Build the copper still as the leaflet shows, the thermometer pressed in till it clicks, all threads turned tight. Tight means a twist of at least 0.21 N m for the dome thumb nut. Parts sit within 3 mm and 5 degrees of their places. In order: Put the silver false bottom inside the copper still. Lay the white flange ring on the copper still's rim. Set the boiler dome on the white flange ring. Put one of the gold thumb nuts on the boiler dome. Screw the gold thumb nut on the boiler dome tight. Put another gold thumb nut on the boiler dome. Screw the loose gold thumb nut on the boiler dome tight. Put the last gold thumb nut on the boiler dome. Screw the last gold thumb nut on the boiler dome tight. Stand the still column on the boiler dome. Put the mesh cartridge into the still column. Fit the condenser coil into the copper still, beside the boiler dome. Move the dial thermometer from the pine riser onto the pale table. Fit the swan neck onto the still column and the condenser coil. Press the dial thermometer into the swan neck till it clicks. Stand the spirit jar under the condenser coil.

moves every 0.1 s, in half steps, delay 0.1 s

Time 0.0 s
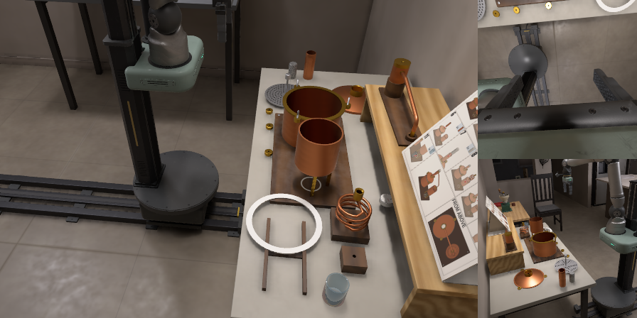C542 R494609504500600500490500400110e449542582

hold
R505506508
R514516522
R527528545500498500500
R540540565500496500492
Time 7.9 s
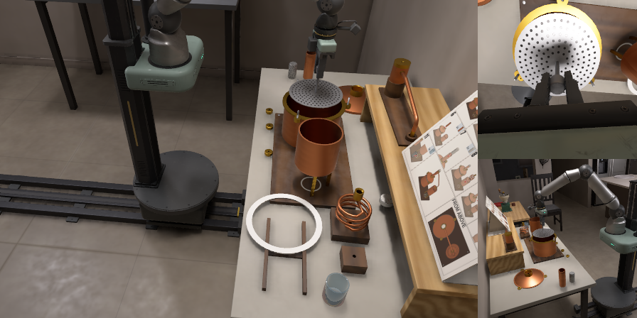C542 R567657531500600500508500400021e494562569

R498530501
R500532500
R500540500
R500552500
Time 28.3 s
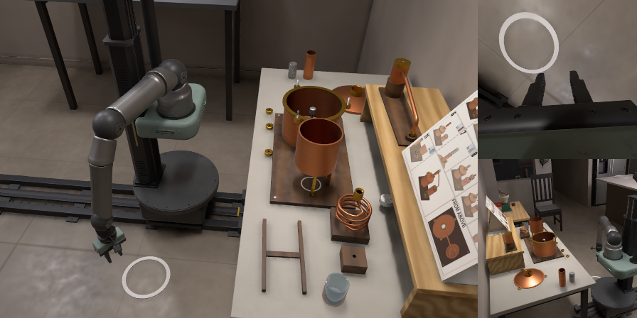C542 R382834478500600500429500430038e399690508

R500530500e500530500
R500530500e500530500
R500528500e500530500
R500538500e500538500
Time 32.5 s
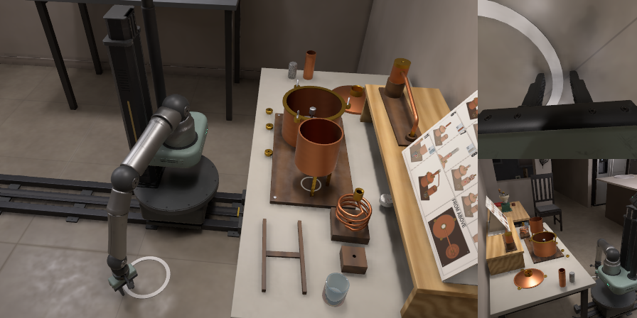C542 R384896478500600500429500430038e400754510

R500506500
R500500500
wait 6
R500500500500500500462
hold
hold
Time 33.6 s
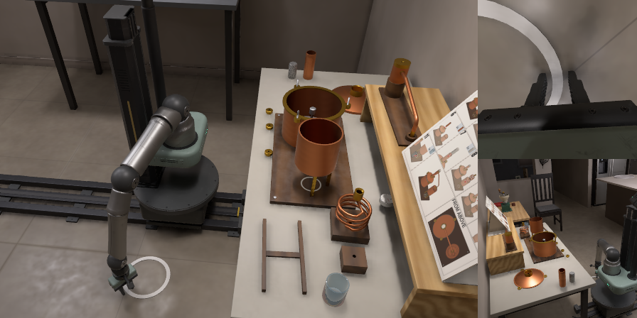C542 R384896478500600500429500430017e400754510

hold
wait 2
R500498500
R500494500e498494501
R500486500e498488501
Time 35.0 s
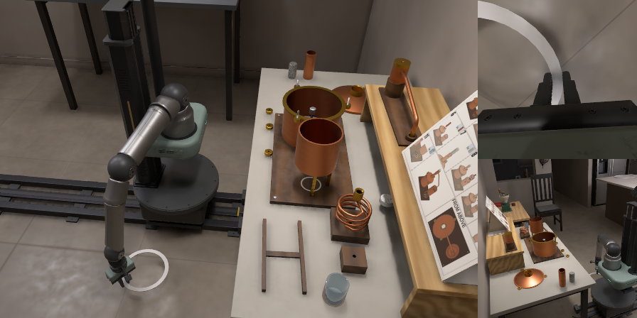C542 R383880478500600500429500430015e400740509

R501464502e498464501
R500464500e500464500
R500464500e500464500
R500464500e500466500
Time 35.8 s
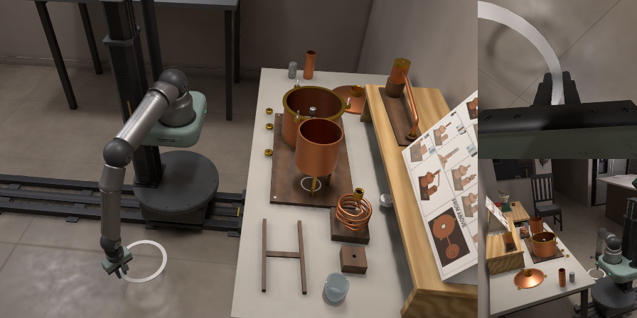C542 R383864478500600500429500430015e400722509

R500458500e500458500
R500460500e500460500
R500460500e500460500
R500460500e500462500
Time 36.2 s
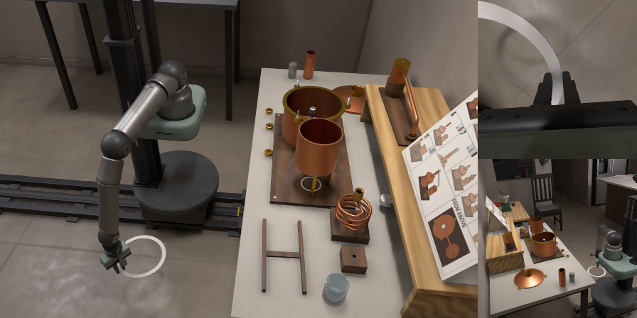C542 R383855478500600500429500430015e400713509

R500462500e500462500
R500466500e500466500
R500468500e498468501
R500464500e498464501
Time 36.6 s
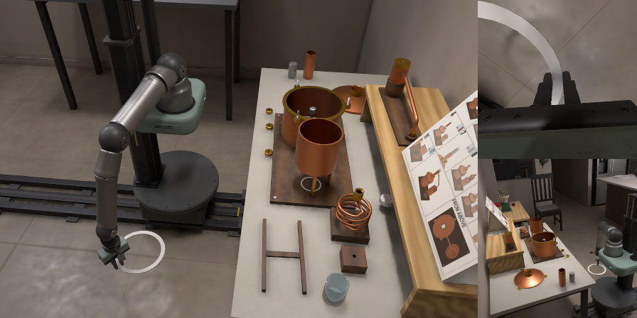C542 R383847478500600500429500430015e400705509

R501462502e500462500
R500460500e500460500
R500462500e500462500
R500464500e500466500
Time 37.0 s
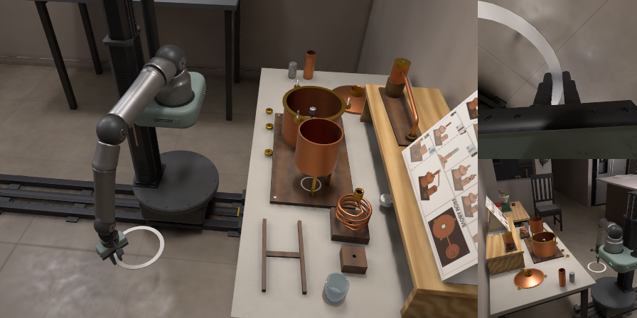C542 R383838478500600500429500430015e400697509

R500464500e500466500
R500464500e498464501
R500464500e498464501
R500464500e500464500
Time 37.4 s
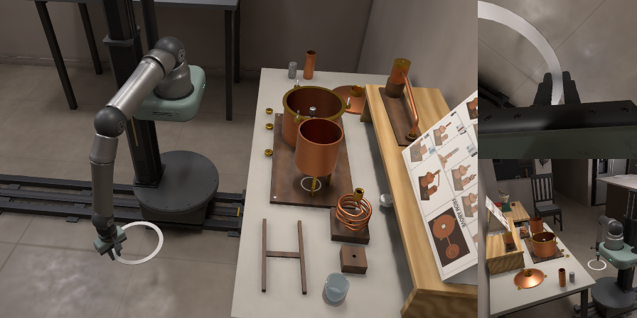C542 R383830478500600500429500430015e400689509

R500464500e500464500
R501464502e500464500
R500462500e500462500
R500464500e500464500
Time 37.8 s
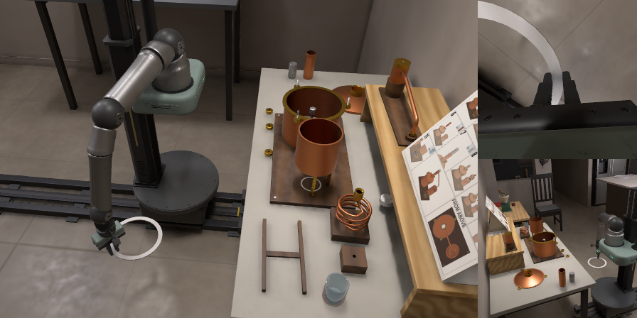C542 R383822478500600500429500430015e400681509

R500464500e500464500
R500464500e500464500
R500464500e498464501
R500464500e498464501
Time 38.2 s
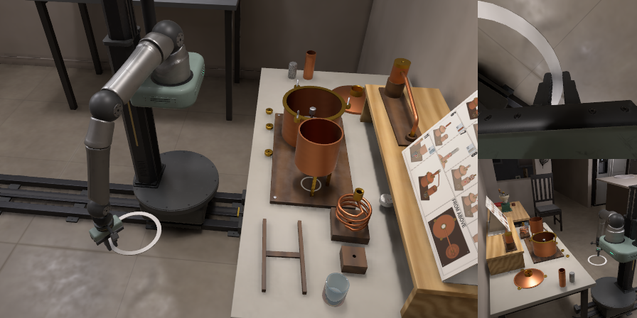C542 R383815478500600500429500430015e400673509

R500464500e500464500
R500464500e500466500
R500462500e500462500
R500464500e500464500
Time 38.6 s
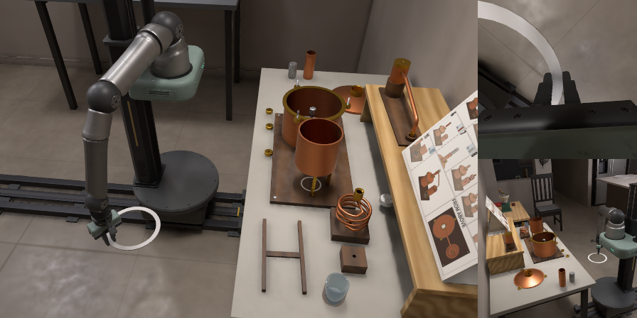C542 R383807478500600500429500430015e400665509

R500468500e500468500
R500472500e499472503
R501478502e501480504
R501486502
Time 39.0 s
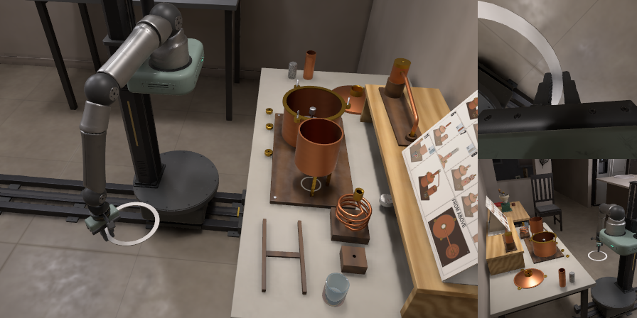C542 R383800478500600500429500430015e400658509

R500494500
hold
hold
hold
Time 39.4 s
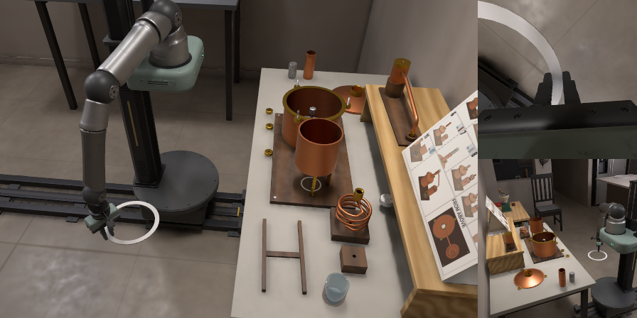C542 R383799478500600500429500430015e400657510

R506480501
R514460503
R528436506
R543418507
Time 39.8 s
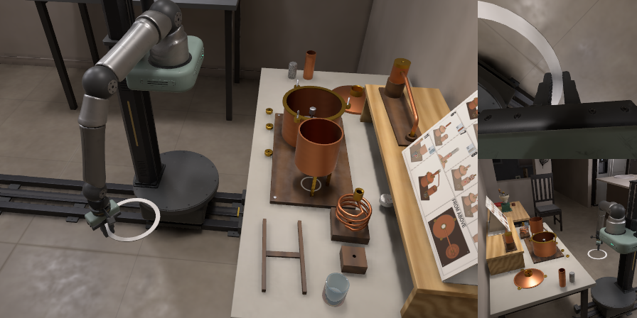C542 R385793479500600500429500430015e400652508

R559406509502496499500
R571406513502494499500
R579408515502494499500
R585410516502492499500
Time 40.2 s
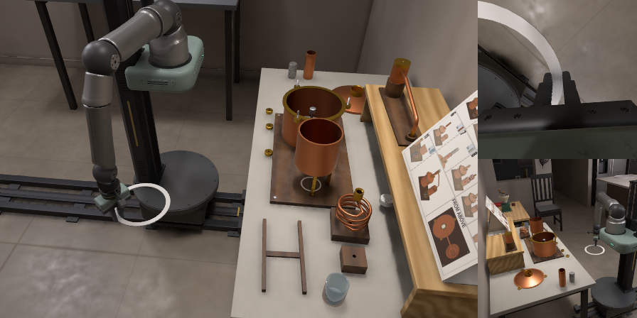C542 R399773481500600500431500428015e407630505

R585412516502490499500
R585414516502490499500
R586414515502488499500
R588416517502488499500
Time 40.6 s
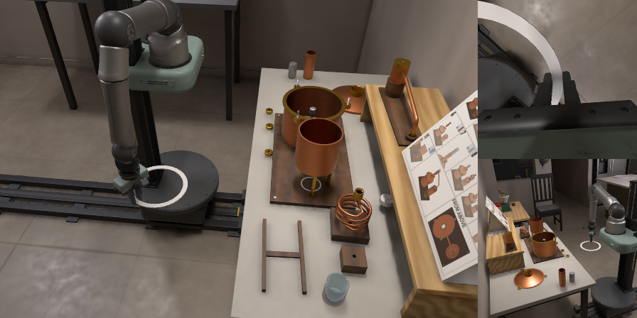C542 R418754484500600500436500423015e421609504

R588416517502488499500
R588416517502488499500
R589416516502486499500
R589416516502486499500
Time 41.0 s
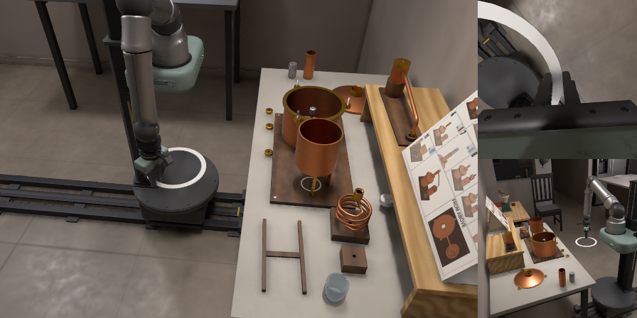C542 R437735488500600500444500417015e436591510

R586416515502486499500
R588416517503486501500
R588418517503486501500e569438565
R588418517502486499500
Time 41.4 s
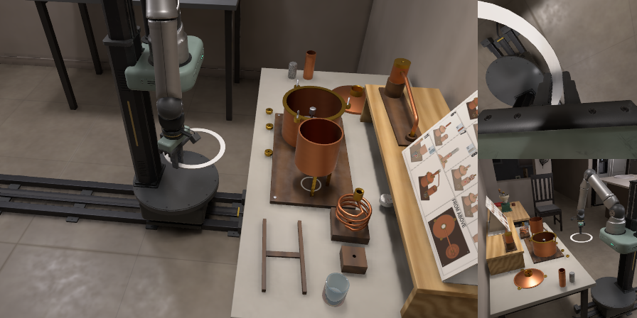C542 R459714492500600501454501411015e455572526

R589418516502486499500
R589418516500486500500
R591418514500486500500
R591418514502486499500
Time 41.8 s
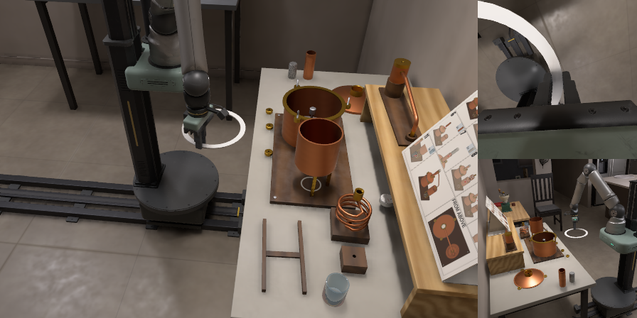C542 R476698495500600501463501407015e463563537

R592422516502486499500
R595424517502486499500
R598428517502486499500
R601434515500488500500
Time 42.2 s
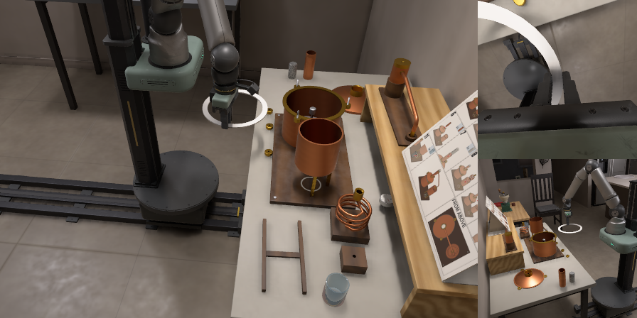C542 R497681499500600502473502404015e467556550

R606442516500488500500
R610450518502488499500
R614458516502490499500
R617466514500490500500
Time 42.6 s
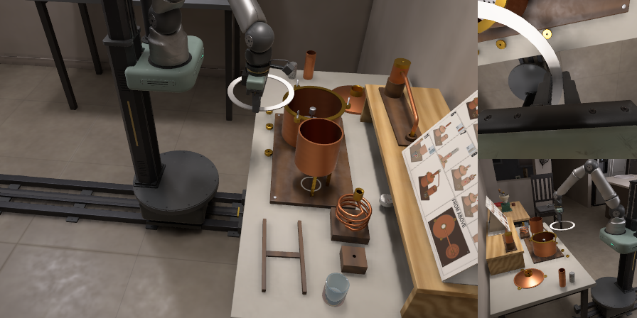C542 R520669503500600502482502402015e473555556

R619474513500490500500
R618482511502492499500
R609492512
R599502512500498500500
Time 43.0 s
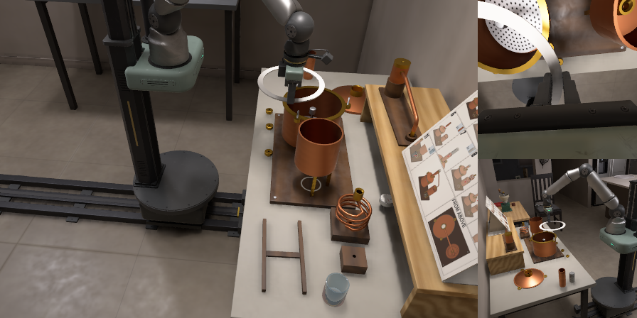C542 R546663505500600503488503401015e484561556

R579516508499498498500
R561526505
R538528504
R521524503
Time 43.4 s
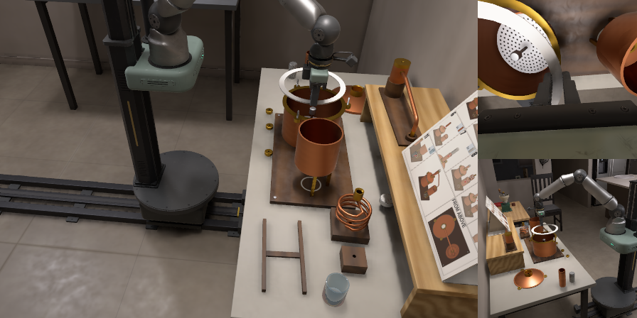C542 R562667507500600502489502401015e495570554

R507514500
R503506501
R500500500
hold
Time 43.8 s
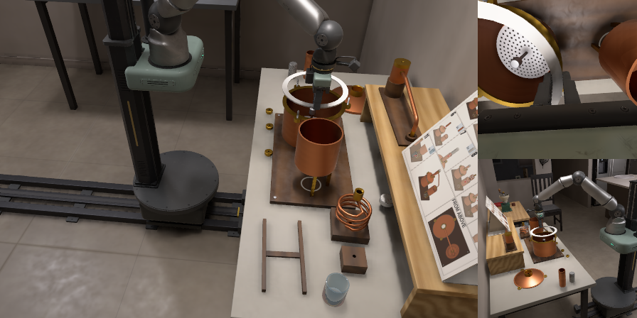C542 R564670507500600502489502401015e497573553

R500500500
R501510497498502501500
R502520496497502502500
R502526499
R500526500
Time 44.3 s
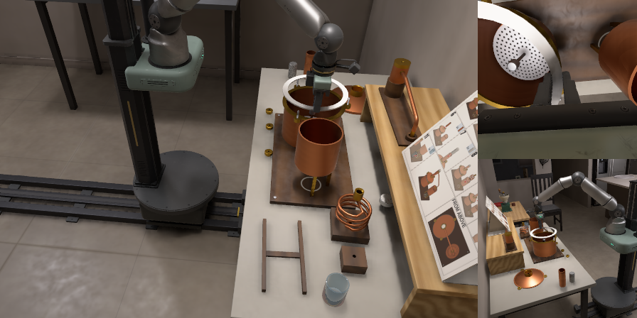C542 R564673507499600501488501401015e498574554

R499528498
R500526500
R500522500
R500516500
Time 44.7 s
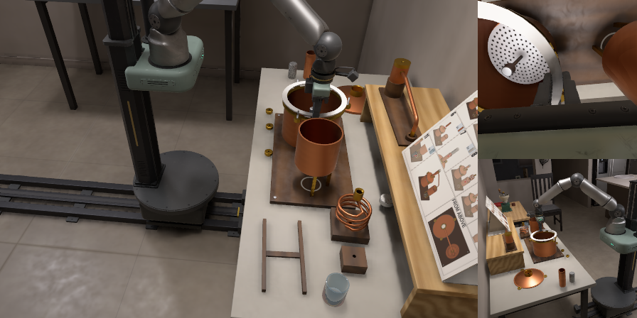C542 R564679507499600501488501401015e500576553

R500514500
R500510500
R500506500
hold
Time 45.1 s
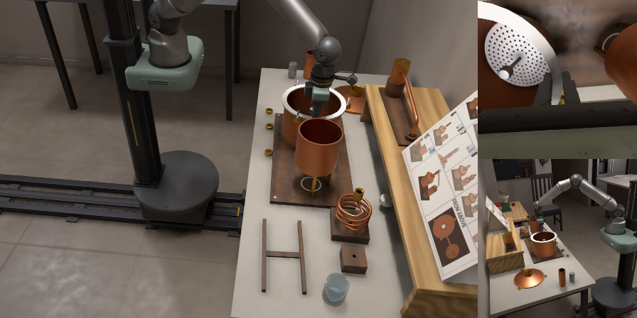C542 R564682507499600501488501401015e501578552

hold
R500500500498500501517
hold
hold
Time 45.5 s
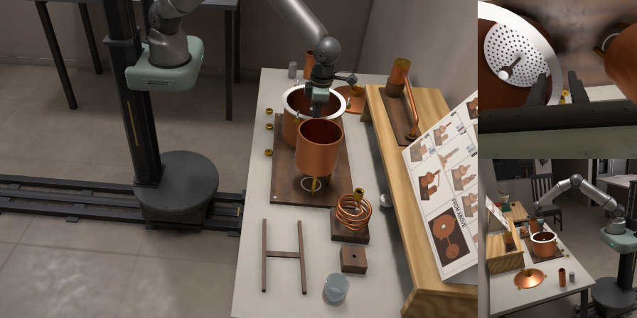C542 R564682507499600500488500401032e501578552

hold
R500498500
R503482505
R506466513
R517456530
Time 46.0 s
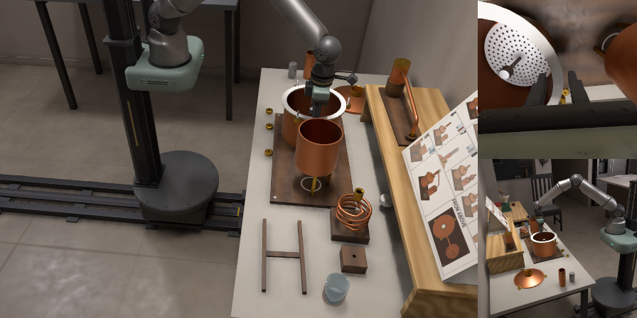C542 R565681507499600500488500401032e501577553

R529458548501498497508
R545468571499494496500
R554480589501492494515
R563492602500492493500
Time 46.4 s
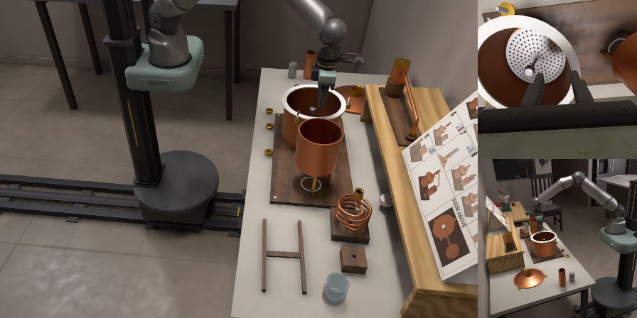C542 R571672517501600500490500401040e501573559

R564500604499490491509
R563508607499488491500
R566512607501488490508
R566518607501488490500
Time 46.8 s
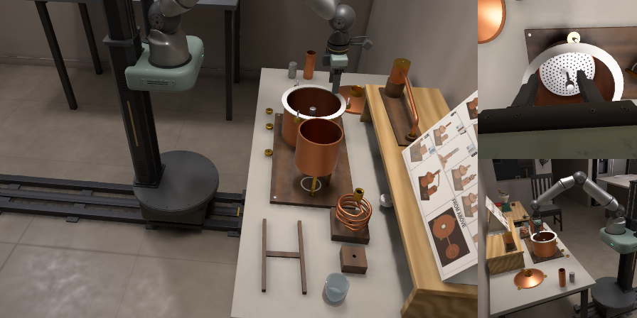C542 R585671540507600500498500400058e505572568

R564524604501488490507
R564532604501488490500
R563538602501488490500
R562546601501490490500
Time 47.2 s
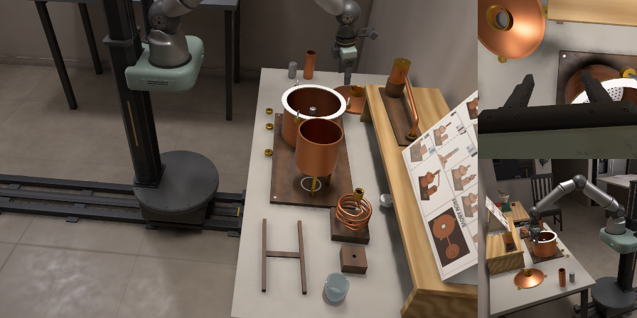C542 R601678566515599501508500400073e514579579

R561550596502490492500
R560556587502490492500
R557560575500494493500
R547560557499496496500
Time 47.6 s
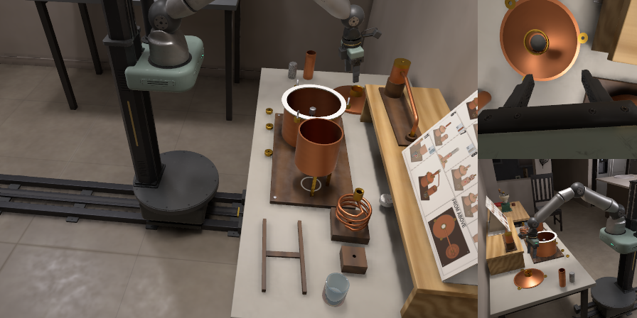C542 R612688584520598503515500401073e521588586

R536554541
R524542522
R515528512
R505514504
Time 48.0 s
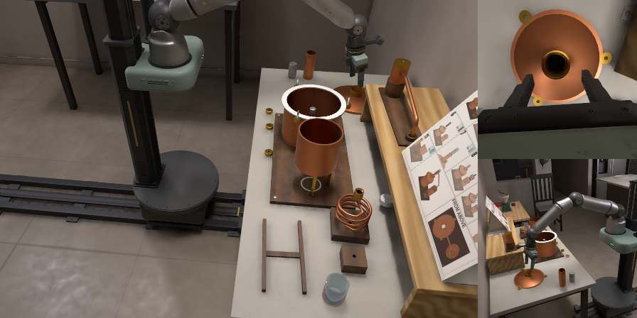C542 R621699594522598503516500401073e527601591

R501504502
R500500500
hold
R500502500
R504516499
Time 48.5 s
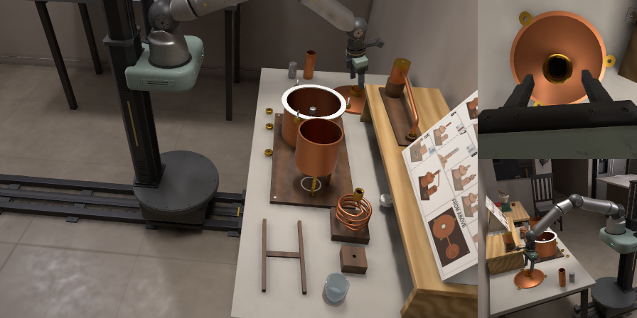C542 R621701595522597503516500401073e528603592

R507530500502500499500
R510540501
R508540502
R508532502
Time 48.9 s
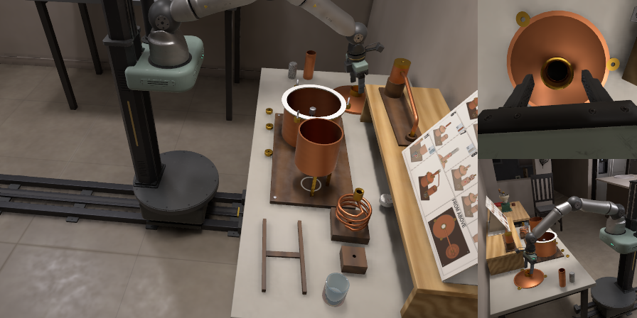C542 R623707595522597504516500401073e530608591

R506520501
R503510501
hold
hold
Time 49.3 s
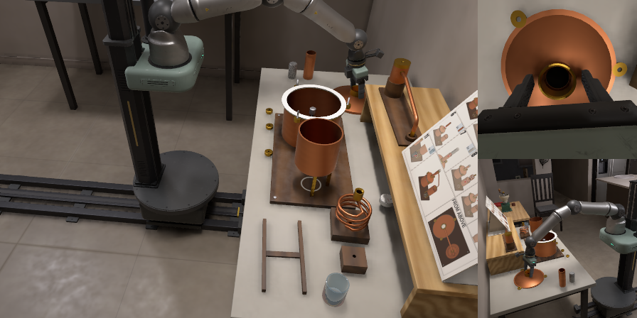C542 R624712595522597504516500401073e531612591

R500498500500500500460
R500500500500500500460
R500500500500500500460
R500500500500500500490
